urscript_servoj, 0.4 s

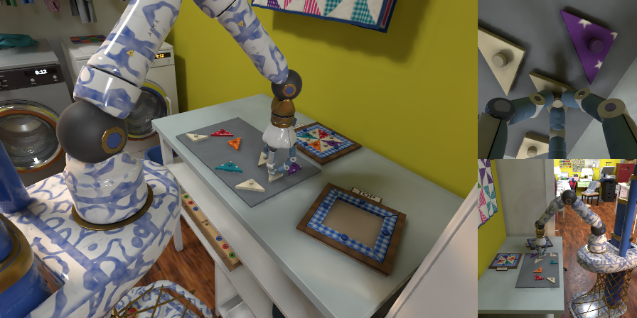R joints -2 39 -36 111 34 40 63, 450 -191 33, 1 -1 -100, -45 -89 0, 11, tips 0 -14 147, 12 7 147, -11 6 147. Torso joints 505. Base. Camera -168 -445 520, 70 43 -57, 55 -83 4
servoj([-0.0418, 0.6741, -0.6223, 1.9437, 0.5903, 0.7017, 1.0988])
rq_move(236)
set_thumb([0.000, -0.014, 0.147])
set_index([0.012, 0.007, 0.147])
set_middle([-0.011, 0.006, 0.147])
set_torso([0.505])
set_base([0.000, 0.000, 0.0000])

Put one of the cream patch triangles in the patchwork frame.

servoj([-0.0488, 0.6629, -0.6311, 1.9440, 0.5815, 0.7118, 1.1056])
rq_move(255)
set_thumb([0.000, -0.009, 0.144])
set_index([0.006, 0.003, 0.143])
set_middle([-0.004, 0.002, 0.143])
set_base([0.000, 0.000, -0.0001])
